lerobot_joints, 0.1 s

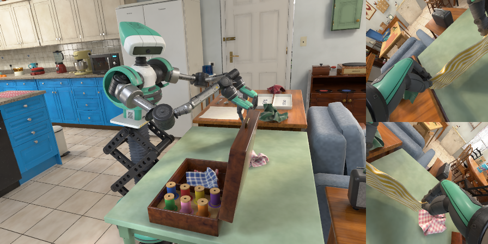R joints 69 18 -51 84 29 -85 42, 636 -48 137, 1 -1 -100, 100 6 1, 0, tips 15 37 125, 22 48 125, 4 48 125, -12 47 122, -28 49 109. L joints 75 40 -61 91 49 -72 37, 634 154 136, 1 0 -100, -99 14 -1, 0, tips 15 -37 125, 22 -50 126, 4 -48 126, -12 -47 122, -27 -49 109. Torso joints 218. Base. Camera 812 -1269 564, -37 87 -32, 93 36 -9
{"right_j1.pos": 68.6, "right_j2.pos": 17.8, "right_j3.pos": -51.2, "right_j4.pos": 84.1, "right_j5.pos": 29.4, "right_j6.pos": -84.6, "right_j7.pos": 42.1, "right_grip.pos": 0, "right_thumb_x.pos": 14.6, "right_thumb_y.pos": 36.8, "right_thumb_z.pos": 124.7, "right_index_x.pos": 21.8, "right_index_y.pos": 48.5, "right_index_z.pos": 125.1, "right_middle_x.pos": 4.2, "right_middle_y.pos": 47.9, "right_middle_z.pos": 125.4, "right_ring_x.pos": -12.4, "right_ring_y.pos": 46.7, "right_ring_z.pos": 121.9, "right_little_x.pos": -28.1, "right_little_y.pos": 49.4, "right_little_z.pos": 108.8, "left_j1.pos": 74.8, "left_j2.pos": 39.6, "left_j3.pos": -61.0, "left_j4.pos": 90.7, "left_j5.pos": 49.0, "left_j6.pos": -72.4, "left_j7.pos": 37.4, "left_grip.pos": 0, "left_thumb_x.pos": 15.2, "left_thumb_y.pos": -37.3, "left_thumb_z.pos": 125.2, "left_index_x.pos": 21.6, "left_index_y.pos": -50.0, "left_index_z.pos": 125.6, "left_middle_x.pos": 4.1, "left_middle_y.pos": -48.5, "left_middle_z.pos": 126.5, "left_ring_x.pos": -12.5, "left_ring_y.pos": -46.8, "left_ring_z.pos": 121.8, "left_little_x.pos": -27.3, "left_little_y.pos": -49.2, "left_little_z.pos": 109.4, "t1.pos": 218.2, "forward.pos": 0.0, "left.pos": 0.0, "turn_left.pos": 0.0}

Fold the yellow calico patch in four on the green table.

{"right_j1.pos": 65.2, "right_j2.pos": 21.3, "right_j3.pos": -53.4, "right_j4.pos": 91.2, "right_j5.pos": 27.6, "right_j6.pos": -84.2, "right_j7.pos": 46.1, "right_grip.pos": 0, "right_thumb_x.pos": 15.7, "right_thumb_y.pos": 49.8, "right_thumb_z.pos": 120.3, "right_index_x.pos": 20.4, "right_index_y.pos": 40.8, "right_index_z.pos": 122.2, "right_middle_x.pos": 4.5, "right_middle_y.pos": 45.0, "right_middle_z.pos": 124.0, "right_ring_x.pos": -12.4, "right_ring_y.pos": 47.4, "right_ring_z.pos": 121.9, "right_little_x.pos": -27.9, "right_little_y.pos": 49.3, "right_little_z.pos": 108.7, "left_j1.pos": 71.2, "left_j2.pos": 43.3, "left_j3.pos": -61.5, "left_j4.pos": 97.6, "left_j5.pos": 45.9, "left_j6.pos": -71.0, "left_j7.pos": 41.7, "left_grip.pos": 0, "left_thumb_x.pos": 15.9, "left_thumb_y.pos": -51.3, "left_thumb_z.pos": 120.5, "left_index_x.pos": 20.4, "left_index_y.pos": -42.2, "left_index_z.pos": 122.9, "left_middle_x.pos": 4.5, "left_middle_y.pos": -43.6, "left_middle_z.pos": 124.1, "left_ring_x.pos": -12.5, "left_ring_y.pos": -47.5, "left_ring_z.pos": 121.8, "left_little_x.pos": -27.4, "left_little_y.pos": -49.5, "left_little_z.pos": 109.3, "t1.pos": 217.8, "forward.pos": 0.0, "left.pos": -0.1, "turn_left.pos": 0.0}
